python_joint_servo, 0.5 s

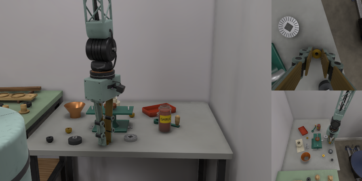R joints 62 56 120 0 5 -79, 330 -570 26, 0 0 -100, -29 96 0, 25. Torso joints 150. Base. Camera -550 45 512, 72 -64 -27, -66 -75 -1
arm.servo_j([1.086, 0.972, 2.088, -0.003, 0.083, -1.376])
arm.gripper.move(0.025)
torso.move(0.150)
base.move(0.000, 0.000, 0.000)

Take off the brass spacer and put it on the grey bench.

arm.servo_j([1.086, 0.973, 2.088, 0.001, 0.082, -1.380])
arm.gripper.move(0.041)
